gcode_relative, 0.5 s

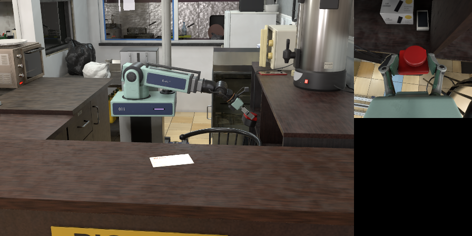R 88 641 136, -5 74 -67, 100 7 0, 69. Base. Camera 2226 312 784, -95 -4 -30, -4 100 -1

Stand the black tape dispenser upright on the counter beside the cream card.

G91 G1 X67.9 Y-22.6 Z93.5 A-4.6 B0.1 C-4.0 S59.5
